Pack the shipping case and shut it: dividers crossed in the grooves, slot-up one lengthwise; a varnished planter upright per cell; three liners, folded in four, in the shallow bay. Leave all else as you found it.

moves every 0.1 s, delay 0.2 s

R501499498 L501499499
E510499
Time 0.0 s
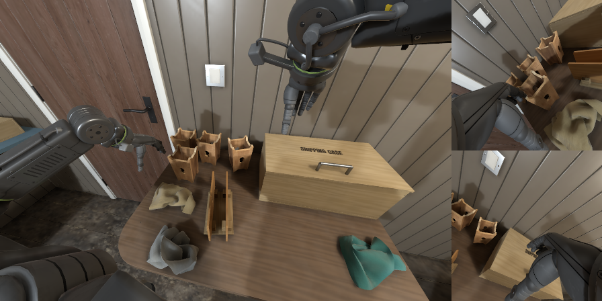C538 R535540330500600500541500591081t513490603i518589604m503590605r489590602l476588586e573492248 L437586348500600500459500409081t513510603i518411604m503410605r489410602l476412586e381567274 E525538

E535497
L500499498 E569495
R500500499 E600492
E620490
E623490
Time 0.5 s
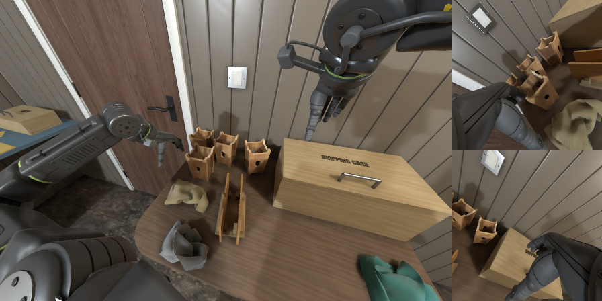C537 R563540315500600500566500575081t513490603i518589604m503590605r489590602l476588586e575492226 L474586361500600500434500425081t513510603i518411604m503410605r489410602l476412586e399567307 E542537

E608491
E577494
hold
hold
hold
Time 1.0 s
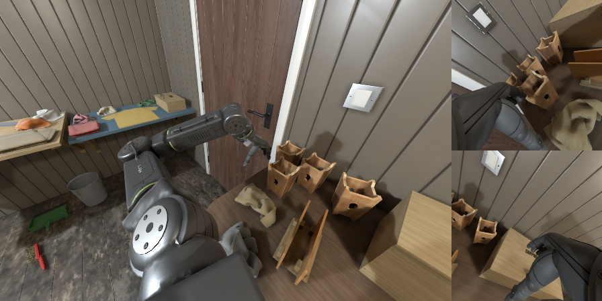C535 R594541279500600500592500539081t513490603i518589604m503590605r489590602l476588586e565493194 L534587359500600500408500461081t513510603i518411604m503410605r489410602l476412586e442568343 E567534

hold
R499499498
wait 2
E493500
E473501
E442501
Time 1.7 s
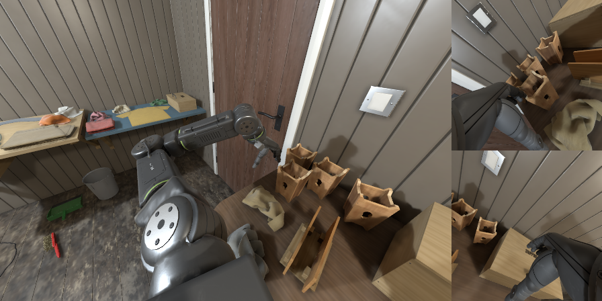C534 R594541278500600500593500537081t513490603i518589604m503590605r489590602l476588586e565493192 L536587358500600500407500463081t513510603i518411604m503410605r489410602l476412586e444568344 E568534

E408502
E379502
E360502
E353502
E359502
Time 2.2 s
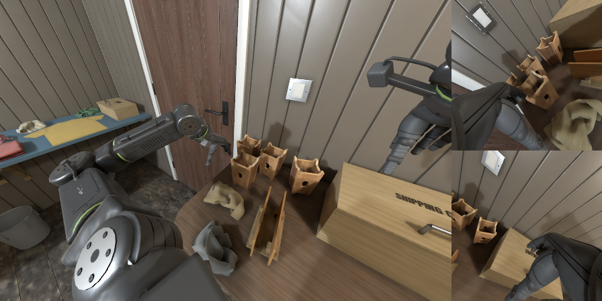C535 R555541320500600500559500581081t513490603i518589604m503590605r489590602l476588586e575493232 L463587358500600500441500419081t513510603i518411604m503410605r489410602l476412586e392568297 E536535

E376502
E404502
E439501
hold
hold
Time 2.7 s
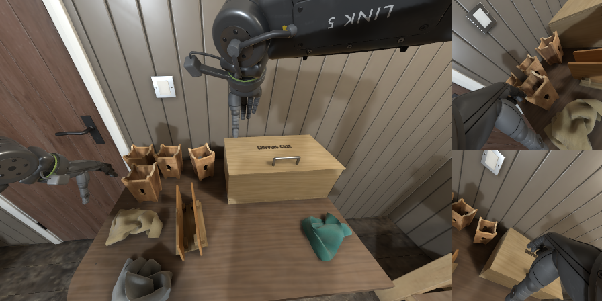C536 R500540335500600500509500600081t513490603i518589604m503590605r489590602l476588586e563493270 L402587320500600500491500400081t513510603i518411604m503410605r489410602l476412586e373568232 E505535

hold
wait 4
R501496499e499497501 L501496499e500496500
R501490499e499490501 L501489499e500490500
R501481499e499481501 L501480499e500481500
R501472498e499475500 L501472499e500474501
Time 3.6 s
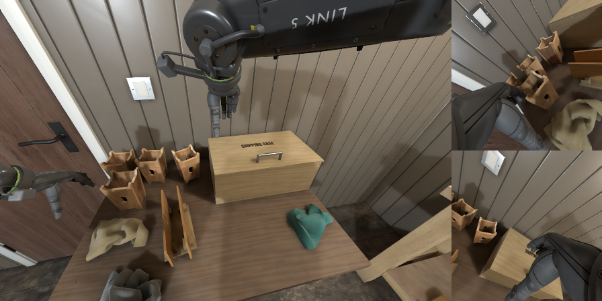C536 R496540335500600500505500600081t513490603i518589604m503590605r489590602l476588586e561492273 L398586316500600500495500400081t513510603i518411604m503410605r489410602l476412586e373567226 E503535

R501465498e499472500 L501465499e499471503
R501465498e499472500 L501465499e499471503
R501469499e499473500 L501469499e500472501
R502472499e499473500 L501472499e500473500
R502474499e499473501 L501474499e500473500
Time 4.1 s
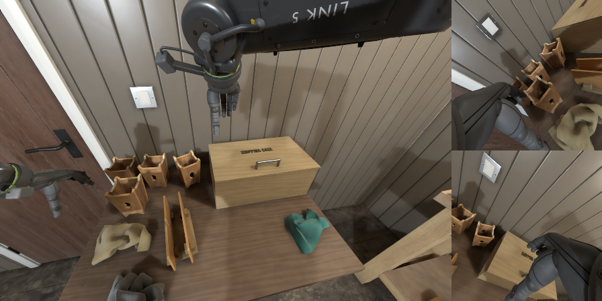C536 R496539335500600500505500600081t513490603i518589604m503590605r489590602l476588586e561493273 L398585316500600500495500400081t513510603i518411604m503410605r489410602l476412586e373568227 E503535

R502473499e499473501 L501472499e500472500
R501475499e499473501 L501474499e500473499
R501481499e499476502 L501480499e500475498
hold
hold
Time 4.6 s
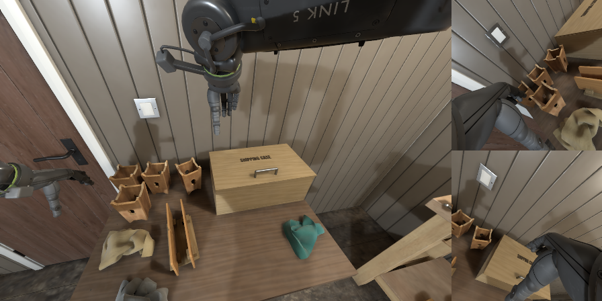C536 R496539335500600500505500600081t513490603i518589604m503590605r489590602l476588586e561492273 L398585316500600500495500400081t513510603i518411604m503410605r489410602l476412586e373566227 E503535

hold
hold
R504501499501500500500t500501500i500499500m500499500r500499500
R507504499502499500500t500502501i500498501m500497500r500497500l500498501
R512509500504498501500t500506502i500497501m500498500
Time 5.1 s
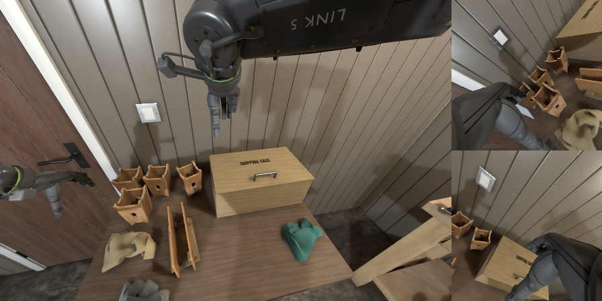C536 R496541335500600500505500600081t513490603i518589604m503589605r489590602l476588586e561493273 L398587316500600500495500400081t513510603i518411604m503410605r489410602l476412586e373568226 E503535

R516514501507497501500t500504501i500496501m500498500r500498500e518502500
R521519503509497501500t500504501i500498501r500497500l500498501e523503499
R525524504510497501500t500508501i500496501m500498500r500495500l500496502
R528527504511496501500t500503500i500496500m500495500l500499501
R529528504512495501500t500503500m500495500r500495500l500498501e532512503
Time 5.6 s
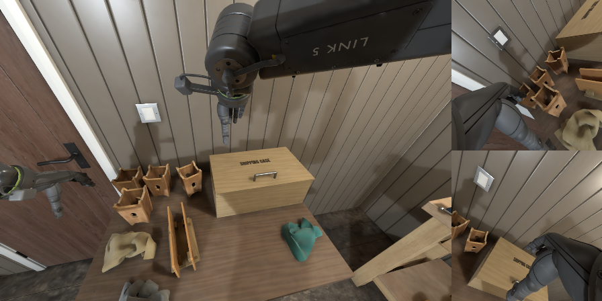C536 R502547337499600510501490600076t513497605i518584606m503587605r490584602l476584588e569494272 L398587316500600500495500400081t513510603i518411604m503410605r489410602l476412586e373568226 E503535

R530529504512495501500t500501499i500498499m500495500r500495500l500498501e533515505
R530529504512496501500t500502499i500497499m500495500r500495500l500496502e532517506
R530529504512496501500t500503500i500496500m500495500r500495500l501494503e534522509
R530529504512496501500t500505500i500495500m500495500r500495500l501492503e535526510
R529529504512495501500t500505500i500494500m500495500r500495500l500497501
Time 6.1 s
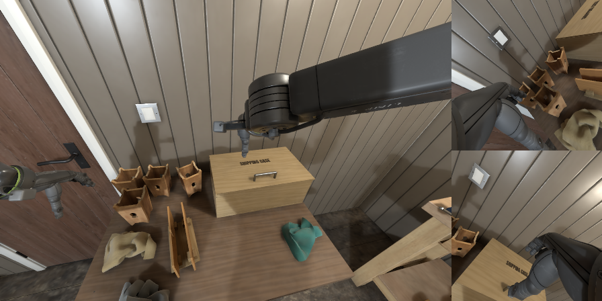C536 R515560340496596528495472596063t513502605i518577605m503578605r490576602l477578590e582499274 L398587316500600500495500400081t513510603i518411604m503410605r489410602l476412586e373568226 E503535

R529530505512495501500m500495500r500495500l500496501
R529530504512495501500t500504500i500495500m500495500r500495500l500495500e537538509
R529530504512495501500t500504500i500495500m500495500r500495500l500494500e541549510
R528529505512495501500t500504500i500495500m500495500r500495500l500496500e544558508
R526527505512496501500t500504500i500495500m500495500r500496500l500497500e541562505
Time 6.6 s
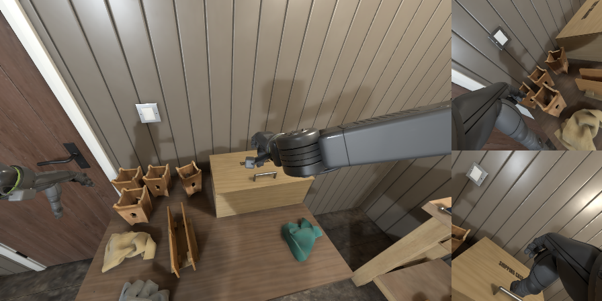C536 R526572343493591542489458590050t513508605i517570605m503571605r490569602l477570592e597514278 L398587316500600500495500400081t513510603i518411604m503410605r489410602l476412586e373568226 E503535

R519519504t500504500m500495500e533560504
R510510501505499500500t500502500i500499500m500499500l500498500e525556504
Rt500510499i500495500m500498500e518552504
Rt500501500i500499500e513550504
Rt500505500i500497500m500497500e508549504
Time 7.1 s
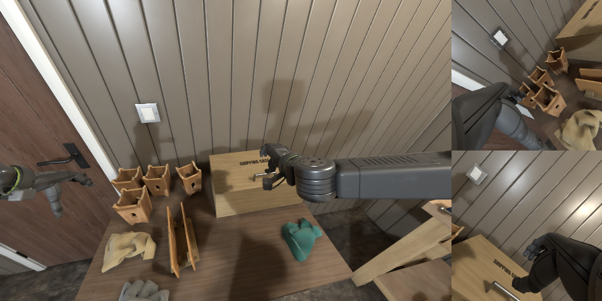C536 R532579345491586551486448584036t513516604i517563605m504565605r490565602l477567592e610537280 L398587316500600500495500400081t513510603i518411604m503410605r489410602l476412586e373568226 E503535

Rt500497500i500502500m500499500e506547503
Rt500498500e504548503
Rm500501500e500546502
Re497549502
R502500499t500502500i500498500m500498500r500498500l500498500e497547500
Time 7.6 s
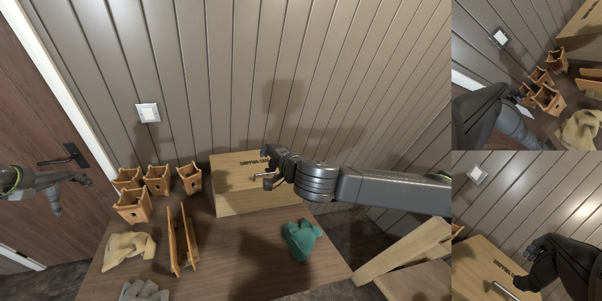C536 R532579345491586551486448584038t513514604i517565605m504564605r490565602l477567592e613557281 L398587316500600500495500400081t513510603i518411604m503410605r489410602l476412586e373568226 E503535

R507508502504499501500t500505500m500498500r500497500l500497500e501541492
R511516505507497501500t500501500r500498500l500499500e507534483
R512522507507497501500t500505500i500497500m500499500r500498500l500499500e501553479
R515524509504498500500t501512498i500493499m500496499r500499500l500499500e492568477
R514520508t500504500i500498500m500499500e488562481
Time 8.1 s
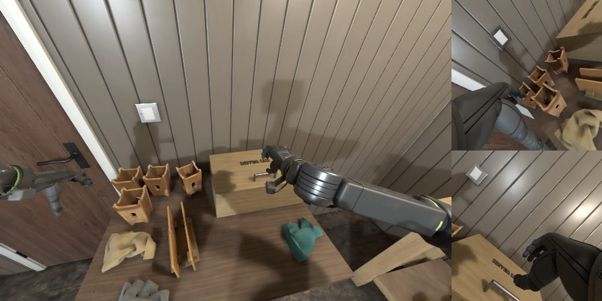C536 R534584347488582555484443581031t513518604i517561605m504562605r490562602l477565592e613574277 L398586316500600500495500400081t513510603i518411604m503410605r489410602l476412586e373568226 E503535

R511513505500500500500t500496500i500502500e491538487
Rt499493501
Ri500502500
hold
hold
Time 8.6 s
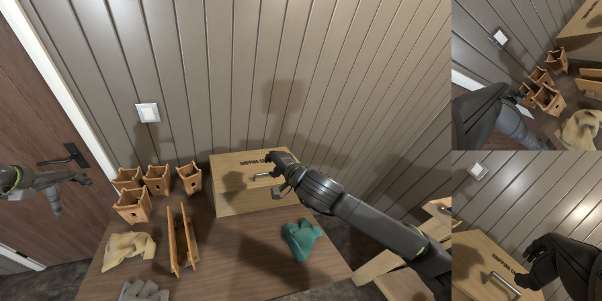C536 R538588349488582555484443581031t513518604i517562605m504561605r490562602l477564592e610590272 L398586316500600500495500400081t513510603i518411604m503410605r489410602l476412586e373568226 E503535

hold
hold
hold
R501499498
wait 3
R501501501499500500500
R501503503497500499500
R501506506494500499500
R500509509492501498500
R500512512490501498500
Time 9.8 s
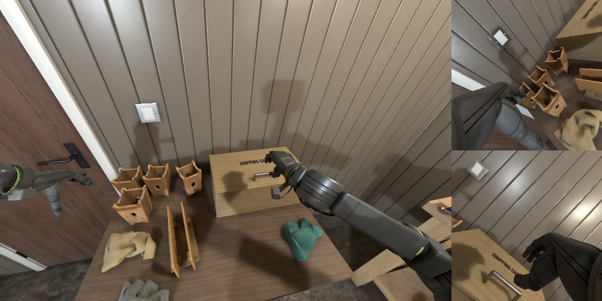C536 R538588350489583554483445582031t513517605i517562605m504561605r490562602l477564592e610590273 L398586316500600500495500400081t513510603i518411604m503410605r489410602l476412586e373568226 E503535

R500514515488500498500
R500516516487500498500
R500517516486500498500e491491516
R500517514488500498500e493488515
R500516512491500498500e494490512
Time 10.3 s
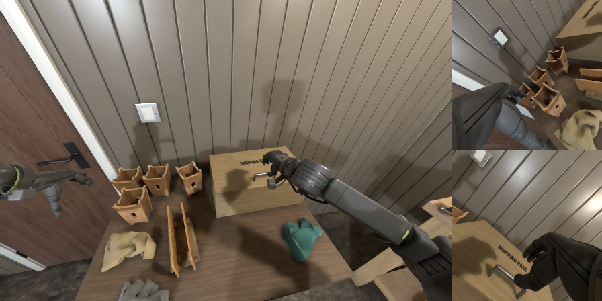C536 R538595356492592538482461590031t513517605i517562605m504561605r490562602l477564592e606588279 L398586316500600500495500400081t513510603i518411604m503410605r489410602l476412586e373568226 E503535

R500517510
R500519509 L501499498
R500521507
R500521506
R500518505500501500500
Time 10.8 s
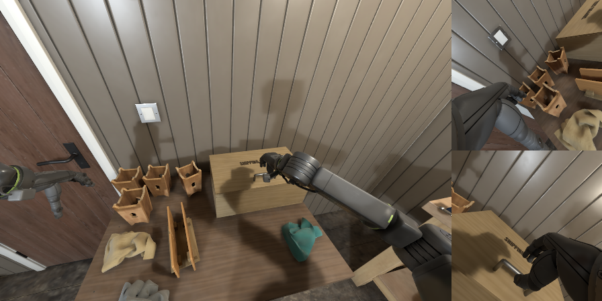C536 R537603360494595530482469593031t513517605i517562605m504561605r490562602l477564592e604587282 L398587316500600500495500400081t513510603i518411604m503410605r489410602l476412586e373568226 E503535

R500514504
R500509502
hold
hold
hold
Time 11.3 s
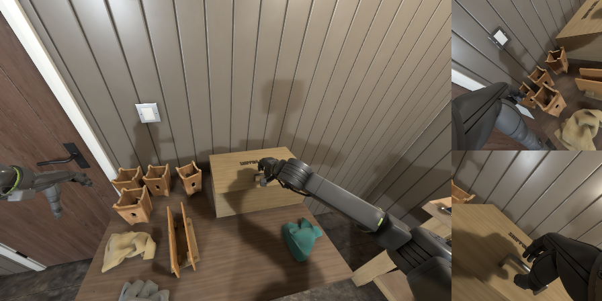C536 R537609362494595530482469594031t513517605i517562605m504561605r490562602l477564592e603590281 L398587316500600500495500400081t513510603i518411604m503410605r489410602l476412586e373568226 E503535

hold
Rt500505500i500496500m500495500r500495500l500495500
hold
Rt500505500i500496500m500495500r500495500l500495500
Rt500505500i500496500m500495500r500495500l500495500
Rt500504500i500496500m500495500r500495500l500495500
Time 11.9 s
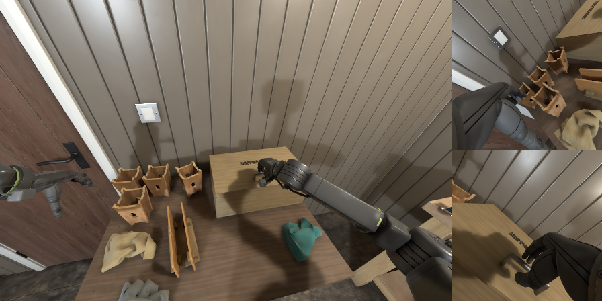C536 R537609362494595530482469594023t513522605i517558605m504557605r490557602l477559592e603590281 L398587316500600500495500400081t513510603i518411604m503410605r489410602l476412586e373568226 E503535

Rt500504500i500496500m500495500r500495500l500495500
Rt500504500i500496500m500495500r500495500l500495500
Rt500505500i500496500m500495500r500495500l500495500
Rt500505500i500496500m500495500r500495500l500495500
Rt500505500i500495500m500495500r500495500l500494500
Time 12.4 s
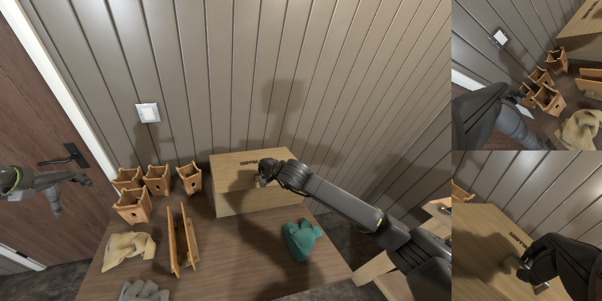C536 R537609362494595530482469593010t513528605i517552605m504549605r490550602l476551592e603590281 L398587316500600500495500400081t513510603i518411604m503410605r489410602l476412586e373568226 E503535

Ri500495500m500499500r500500499l501494500
Rt500500499i500495500
Rt500500499i500495500m500501499
Rt500508498i500497499m500496499r500499500l500499500
Rt501517495i500493497m500494498r500499500
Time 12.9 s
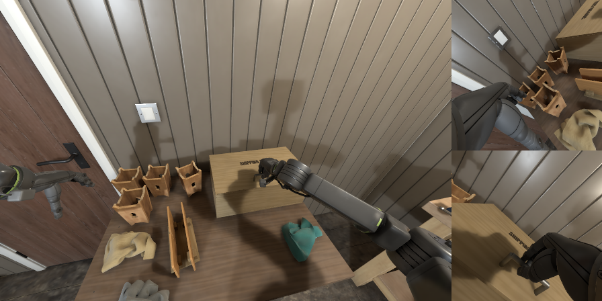C536 R537609362494595530482469593005t513529605i518547606m504548606r490549602l477545592e603590281 L398587316500600500495500400081t513510603i518411604m503410605r489410602l476412586e373568226 E503535

Rt503525490i499489495m500492497r500498499l500498499
Rt503525488i499488494m500492496r500497499
Rt503524489
Rl501497499
Ri499489495
Rr501497499
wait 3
R502497498
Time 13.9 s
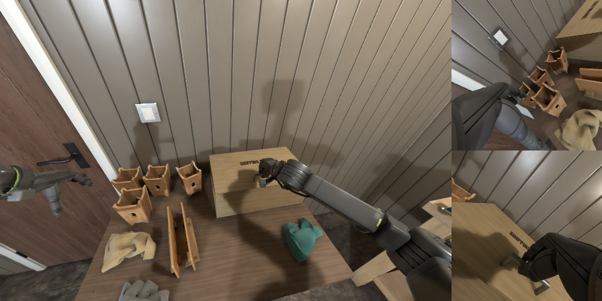C536 R537609362494595530482469593000t513533604i517546605m502545605r490548602l476545592e603590281 L398587316500600500495500400081t513510603i518411604m503410605r489410602l476412586e373568226 E503535

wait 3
R502496498
R501494499
R501491500499500500500
R501488500
R501486501498500500500
R501484502
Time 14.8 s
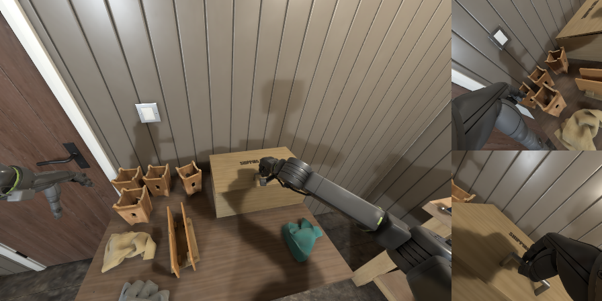C536 R537607362495595529481470594000t513533604i517546605m502545605r490548602l476546592e603588282 L398587316500600500495500400081t513510603i518411604m503410605r489410602l476412586e373568226 E503535

R501481503498501501500
R500478505498501501500e497485511
R500478506497501500500e497479513
R500477507497500500500e497478513
R500477507497500500500e496477513
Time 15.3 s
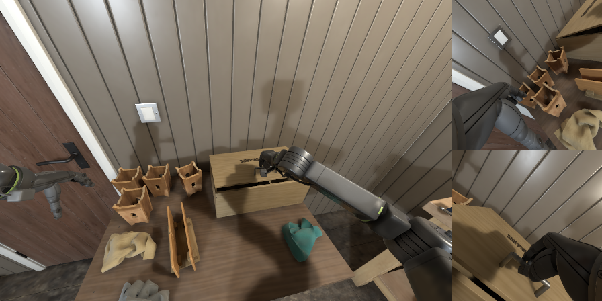C536 R536600364495596526481473594000t513533604i517546605m503545605r490548602l476546592e602583286 L398586316500600500495500400081t513510603i518411604m503410605r489410602l476412586e373568226 E503535

R500478508497501500500e496476512
R500481507498501500500e497477510
R500485505e497481508
R501490502e498488505
R501492500t502522490l500496499
